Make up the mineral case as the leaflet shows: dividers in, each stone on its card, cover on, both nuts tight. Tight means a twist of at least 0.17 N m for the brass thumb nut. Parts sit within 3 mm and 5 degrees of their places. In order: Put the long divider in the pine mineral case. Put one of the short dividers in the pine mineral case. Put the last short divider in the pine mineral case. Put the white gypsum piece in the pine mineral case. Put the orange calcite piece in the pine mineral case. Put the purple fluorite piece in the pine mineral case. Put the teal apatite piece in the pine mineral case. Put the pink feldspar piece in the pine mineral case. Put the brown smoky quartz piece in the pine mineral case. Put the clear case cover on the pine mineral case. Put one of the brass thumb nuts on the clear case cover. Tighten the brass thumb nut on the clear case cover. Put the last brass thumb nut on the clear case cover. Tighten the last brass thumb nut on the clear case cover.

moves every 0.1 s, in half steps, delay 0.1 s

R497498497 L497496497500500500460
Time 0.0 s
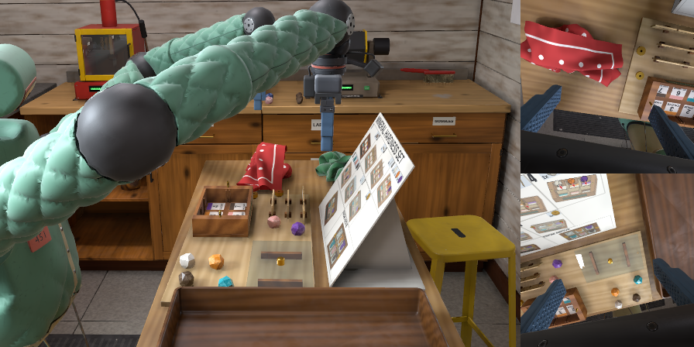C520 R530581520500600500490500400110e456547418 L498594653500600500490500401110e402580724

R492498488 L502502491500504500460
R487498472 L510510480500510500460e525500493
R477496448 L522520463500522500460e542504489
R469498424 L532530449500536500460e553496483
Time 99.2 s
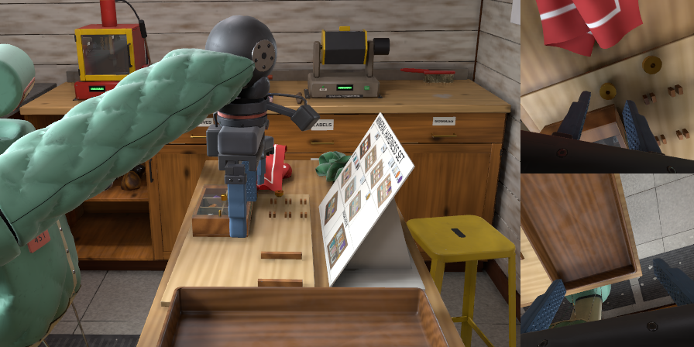C520 R493581430500600500490500400110e401572358 L492643628500600500581500441041e411595725

hold
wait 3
L499496499
hold
hold
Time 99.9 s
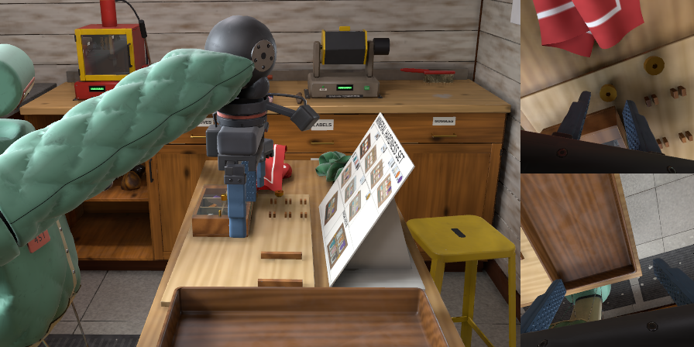C520 R493581430500600500490500400110e401572358 L492644628500600500580500440041e411595725

hold
L499508499
L499518499
L499528499
L499532499e511516499
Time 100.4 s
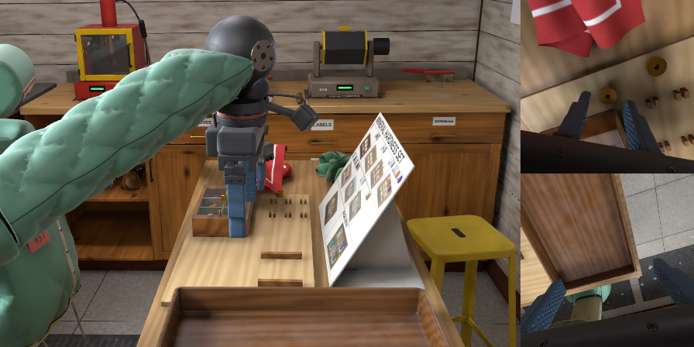C520 R493581430500600500490500400110e401572358 L492647628500600500580500440041e411596725

L499528499e510516501
L497520500
L497510500
L499502499
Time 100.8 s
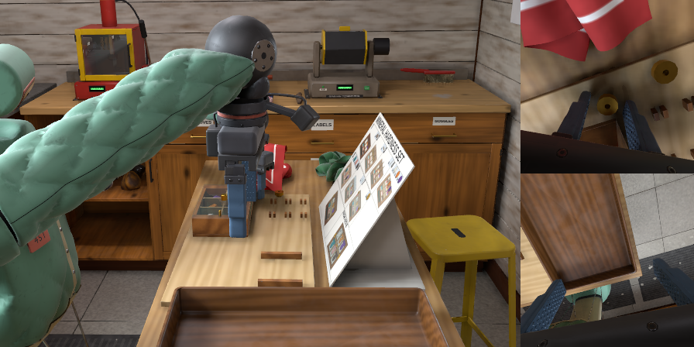C520 R493581430500600500490500400110e401572358 L492653628500600500580500440041e412599725

L499498499
L499498499500500500460
L497498500500500500460
L497498500500500500460
L499496499500500500460
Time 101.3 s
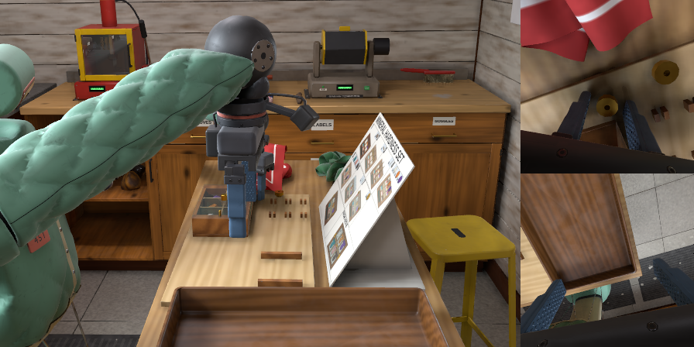C520 R493581430500600500490500400110e401572358 L492653628500600500580500440029e412599725

hold
hold
hold
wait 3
L497482500
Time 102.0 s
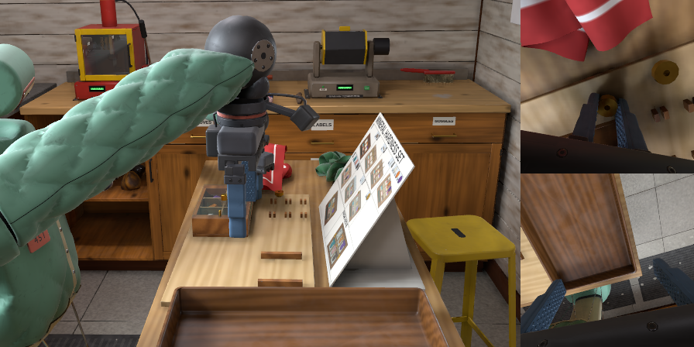C520 R493581430500600500490500400110e401572358 L492653628500600500580500440022e412598725

L497464500
L497442500
L499424499
L499416499
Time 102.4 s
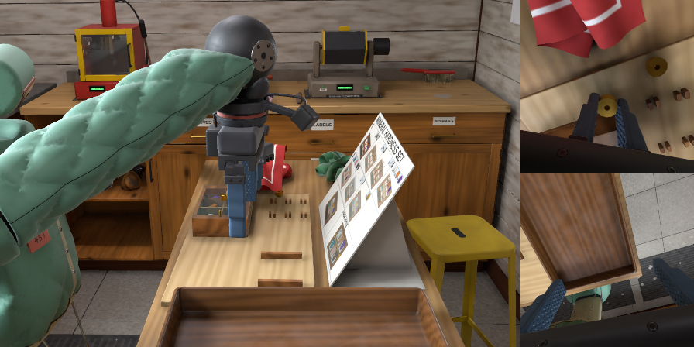C520 R493581430500600500490500400110e401572357 L492642628500600500580500440022e412596725

L491418495500498500500e508466491
L460440478500494500500
L428466463500488500500
L424494462500488500500
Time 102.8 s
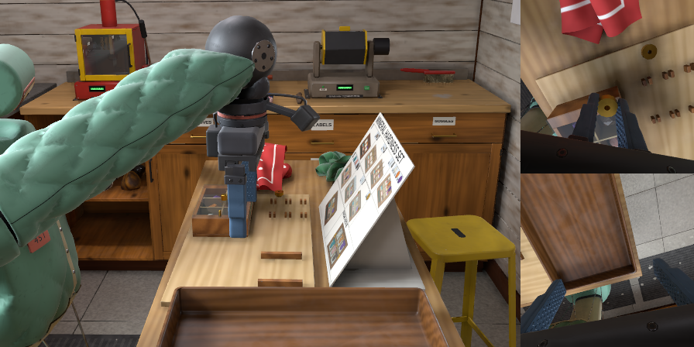C520 R493581430500600500490500400110e401572357 L485629624501600500583500444022e411593724

L437514468499492501500
L462526480499496501500
L484528491
L493518496
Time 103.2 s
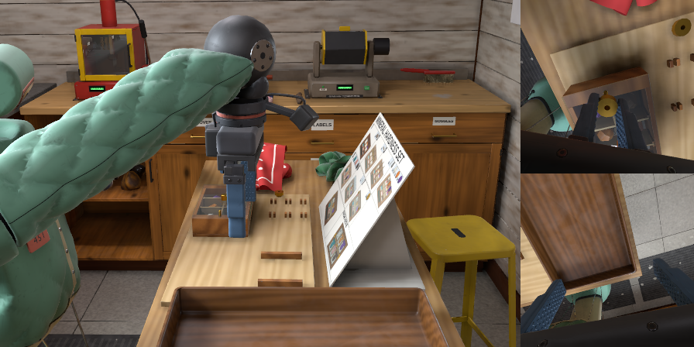C520 R493581430500600500490500400110e401572358 L476634619500600500585500448022e410595725

L496504499
hold
hold
L499500499500492500500
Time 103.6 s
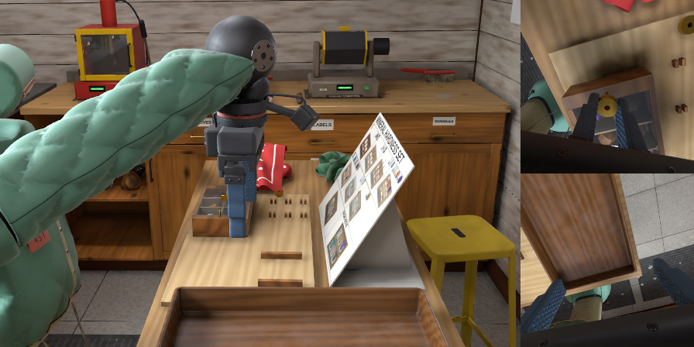C520 R493581430500600500490500400110e401572358 L476635619500600500585500448022e409595725

L499502499500482500500
L499504499500472500500
L497504500500466500500e505494497
L497504500500456500500
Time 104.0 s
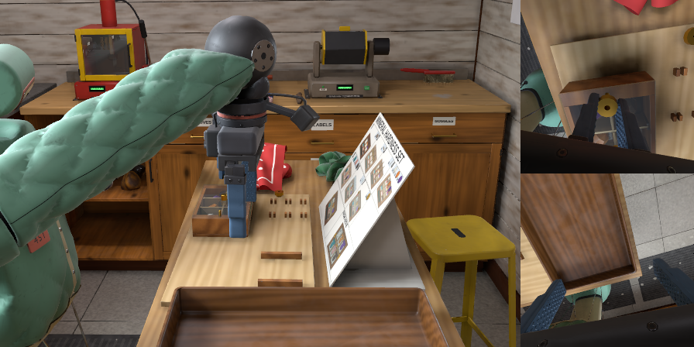C520 R493581430500600500490500400110e401572358 L476636619500600500594500465022e409595725

L497504500500450500500
L497506500500448500500
L499506499500454500500e505492497
L499506499500474500500
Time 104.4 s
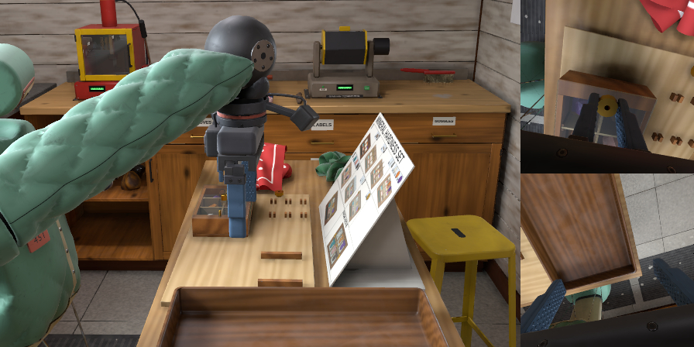C520 R493581430500600500490500400110e401572358 L476638619500600500600500502022e409595725

L497504500
hold
L499500499
L499498499500500500500
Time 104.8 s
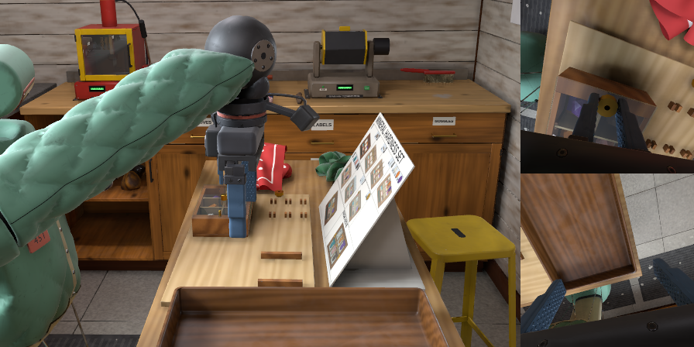C520 R493581430500600500490500400110e401572358 L476639619500600500600500505022e409595725

hold
L499498499500506500500
L499498499500544500500
L497498500500586500500
L497498500500604500500e507498498
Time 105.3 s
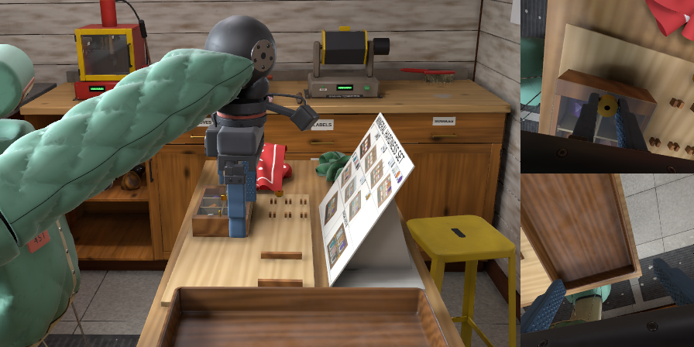C520 R493581430500600500490500400110e401572358 L476639619500600500599500483022e409596725

L497498500500606500500
L497498500500608500500
L497498500500606500500e507498498
L497498500500606500500
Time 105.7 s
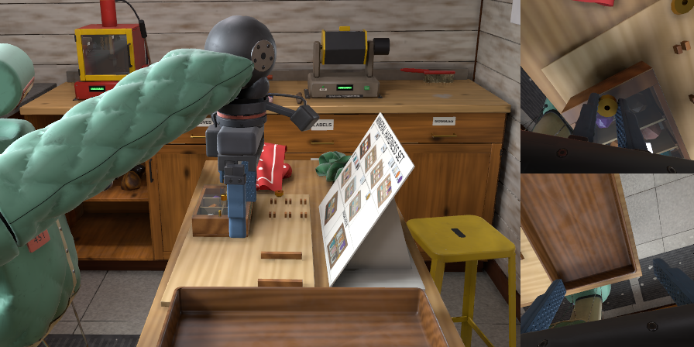C520 R493581430500600500490500400110e401571357 L476639619500600500556500417022e409596726

L497498500500606500500
L497498500500608500500e507500498
L497498500500608500500
L497498500500606500500e507498498
